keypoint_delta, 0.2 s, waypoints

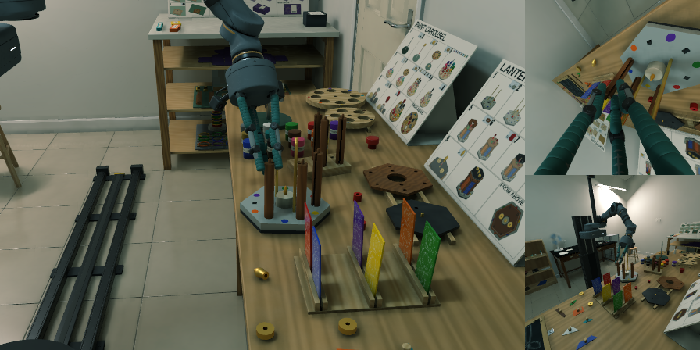R 12 409 900, 18 74 -64, -20 67 72, 24. Base. Camera 1360, 0 43 90, 100 0 0

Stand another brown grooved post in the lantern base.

R496477507504496498501504507 B500500500
